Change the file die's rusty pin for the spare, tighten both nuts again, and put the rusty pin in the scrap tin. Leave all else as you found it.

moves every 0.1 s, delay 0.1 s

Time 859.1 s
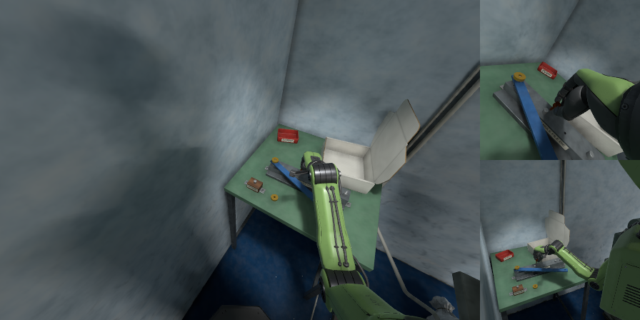C545 R560642375505594533522467592006t514535624i521559625m504552624r488551622e557632270 E501545

R456501510515490501500
R457502509514491501500m500501501
R457501509512492501500
R457501511502493502500
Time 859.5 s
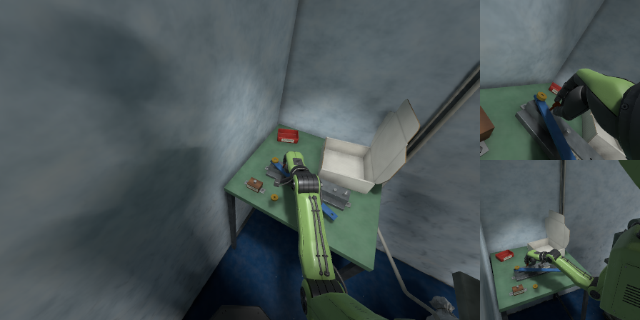C545 R543642380499586551510449585006t515535624i521559626m504553625r488551622e545636265 E501545

R456500514492493502500
R456499516486492501500
R457503515484491500500
R458508514485490499500
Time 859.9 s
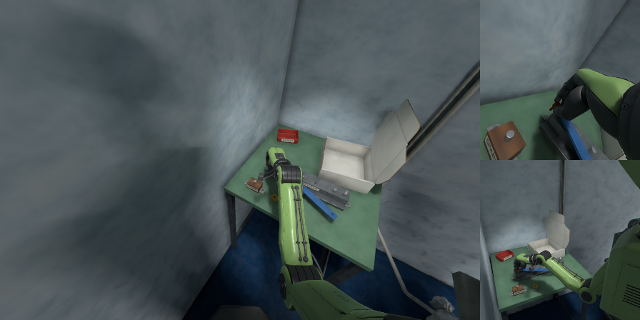C545 R525642385493591542501458591006t515535624i521559626m504553625r488551622e533633272 E501545

R460515513485490498500
R466523511485490497500
R472527510485490496500
R479528508486490495500
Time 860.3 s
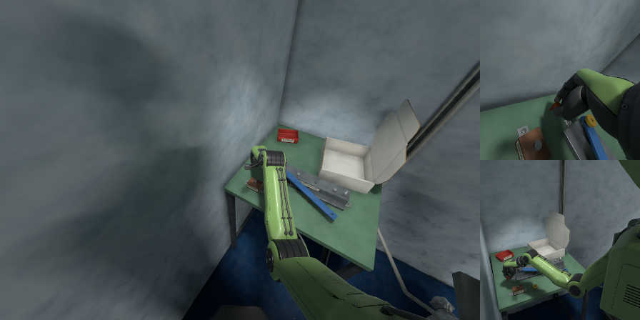C545 R511650390491598520487479597006t515535624i521559626m504553625r488551622e525624285 E501545

R485525506487491494500
R490519503489492494500
R495514502492493495500
R504510504496498497500
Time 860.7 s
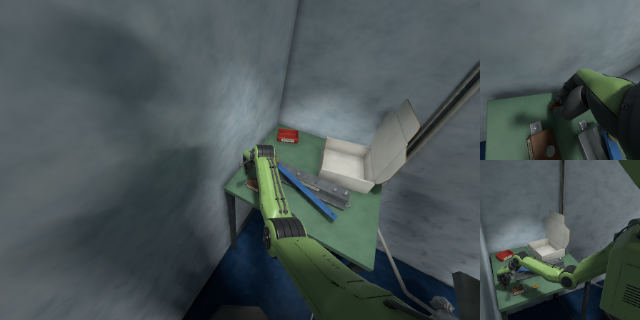C545 R505659391498600502474498596006t515535624i521559626m504553625r488551622e523615294 E501545

R512506506499502499500
R517504507500505500500
R517504506501505500500
R516506505500505500500
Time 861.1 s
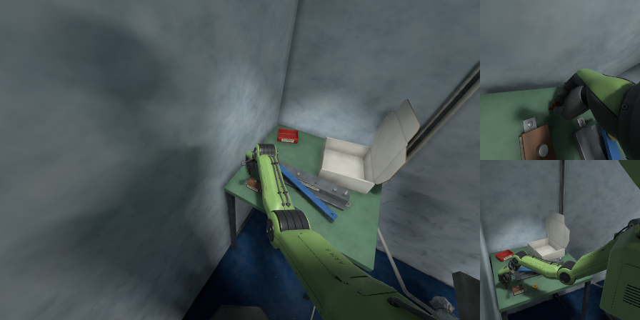C545 R510662394500600500477500597006t515535624i521559626m504553625r488551622e525612298 E501545

R514508505500504500500
R512509505500504500500
R509510504
R506509502500502500500
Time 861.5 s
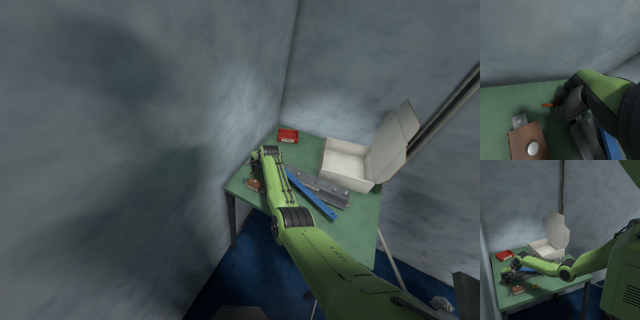C545 R515665395500600500482500598006t515535624i521559626m504553625r488551622e529611300 E501545

R503507501
hold
hold
hold
